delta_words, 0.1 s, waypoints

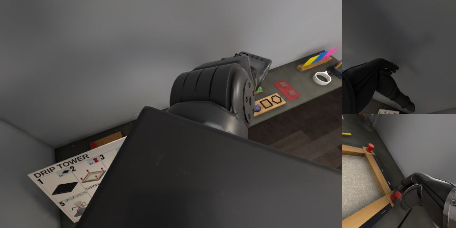R 214 780 486, -6 100 7, -80 -9 60, 3, tips 13 30 104, 20 47 105, 5 44 104, -8 35 47, -18 35 42. L -409 152 34, -56 64 52, 54 -19 82, 81, tips 13 10 103, 18 -89 104, 3 -90 105, -11 -90 102, -24 -88 86. Base. Head -69 59. Camera 813, 0 86 51, 100 0 0

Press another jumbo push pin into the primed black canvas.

R up 2 tipnear 1 tipleft 1 close 3t500503499i500498499m500499499r500501500l501499501 L away 4 tipaway 0 B500500501 E501500
